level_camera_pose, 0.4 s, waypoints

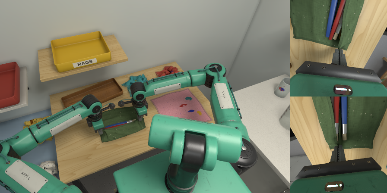R -24 869 620, 2 100 -4, -39 5 92, 3. L -229 865 531, 3 100 -5, 39 -6 -92, 3. Base. Camera 921, 0 74 67, 100 -1 0
R494717405502600496461505592003 L443716383503600495539494408003 B500500500

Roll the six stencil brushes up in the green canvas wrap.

R494722407501600496461504592003
